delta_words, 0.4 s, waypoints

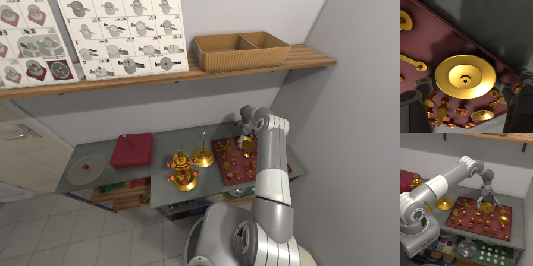R 376 882 638, 19 96 -19, 73 -1 68, 128, tips 0 -80 176, 30 113 166, 0 72 178, -30 111 168. Base. Head 18 50. Camera 909, 0 77 64, 100 0 0

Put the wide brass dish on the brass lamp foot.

R left 1 up 27 near 2 cw 1 close 14t500520503i500490507m500471501r500488507 B500500500
